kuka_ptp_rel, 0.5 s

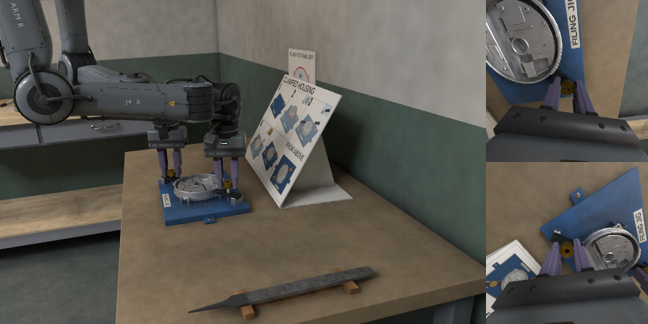R joints -1 1 -13 89 -25 -87 -37, 400 -137 65, 0 0 -100, -97 26 0, 26. L joints -8 6 -49 95 25 -85 100, 264 9 55, 0 0 -100, -97 26 0, 27. Torso joints 678. Base. Camera 300 -1014 431, 15 93 -34, 98 -17 -5

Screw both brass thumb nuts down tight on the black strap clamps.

R: PTP_REL {A1 0.38, A2 0.68, A3 -0.85, A4 -1.89, A5 0.45, A6 1.85, A7 0.36}
R: GRIP(0.0)
L: GRIP(13.7)
